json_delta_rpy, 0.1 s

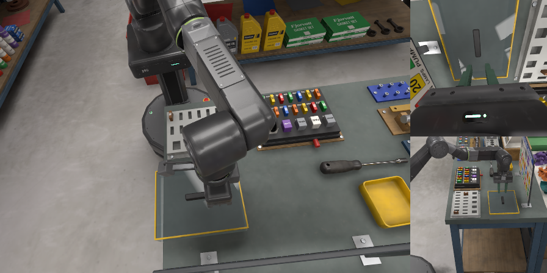R 773 99 88, 0 0 -100, -100 10 0, 30. Base. Camera 926 81 588, -52 3 -86, 21 97 -9

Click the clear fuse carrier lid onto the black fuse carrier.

{"arm": {"position": {"x": -1.6, "y": -11.7, "z": -0.2}}}
